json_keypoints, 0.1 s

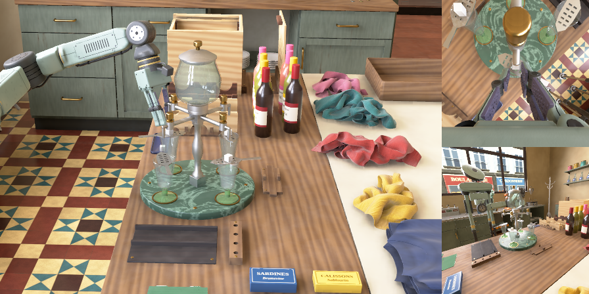R 663 278 176, 27 -28 -92, -71 -70 0, 22. Base. Camera 832 -1401 858, -1 91 -42, 100 1 2
{"arm": {"points": [630.3, 311.5, 286.7, 678.1, 292.7, 176.2, 648.5, 263.3, 176.3]}, "base": [0.0, 0.0, 0.000]}

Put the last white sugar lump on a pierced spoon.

{"arm": {"points": [602.0, 347.6, 293.0, 650.4, 332.6, 182.3, 622.6, 301.4, 182.2]}, "base": [0.1, 0.0, 0.000]}
